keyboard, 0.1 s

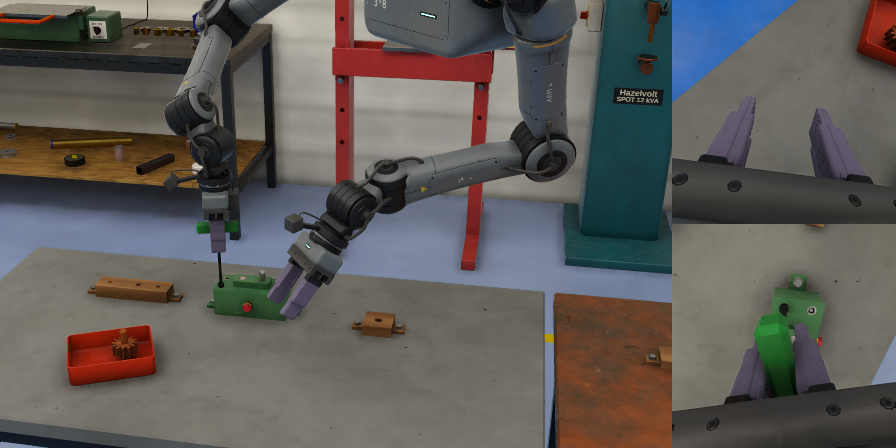R -243 813 1714, 0 100 0, -10 0 99, 22. L -95 789 1420, -57 78 -27, -42 0 91, 52. Base. Camera 971, 0 41 91, 100 0 0

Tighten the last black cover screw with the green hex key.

R> e12 x21
